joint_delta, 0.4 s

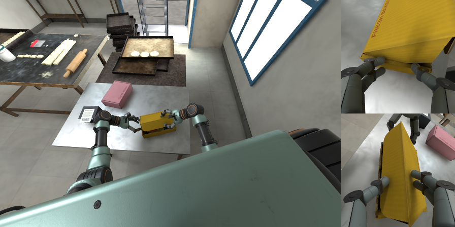R joints -7 -3 107 40 -81 -7, 445 -72 150, 29 66 -69, 93 -3 37, 44, tips 0 -26 145, 12 32 147, -12 37 147. L joints 16 2 70 45 -88 5, 495 100 84, -1 -67 -74, -99 -11 11, 50, tips 0 34 146, 12 -33 146, -12 -33 146. Torso joints 860. Base. Camera 113 -18 806, 49 -14 -86, -28 -96 0

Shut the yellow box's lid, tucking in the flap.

R443499504531624376492t500504499i500496499m500495499 L499497490492512495496t500494500i500498501m500500500 B500500500
